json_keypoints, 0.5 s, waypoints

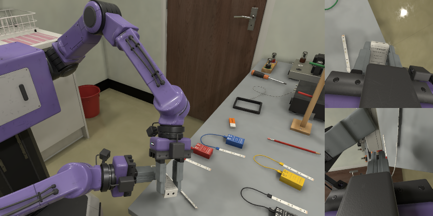R 591 141 72, 57 78 -26, 3 -33 -94, 3. L 651 109 93, 30 -49 -82, -57 -78 26, 34. Camera 840 -197 558, -47 69 -54, 82 57 1
{"right": {"points": [522.7, 47.4, 102.9, 590.5, 145.0, 82.6, 591.1, 137.3, 60.9]}, "left": {"points": [615.6, 167.9, 191.1, 635.9, 88.1, 99.7, 666.6, 130.3, 85.6]}}

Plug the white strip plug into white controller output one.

{"right": {"points": [532.1, 52.7, 101.8, 599.9, 149.8, 80.1, 600.5, 143.1, 61.3]}, "left": {"points": [615.6, 167.9, 191.0, 645.5, 101.3, 95.2, 656.8, 116.9, 89.9]}}
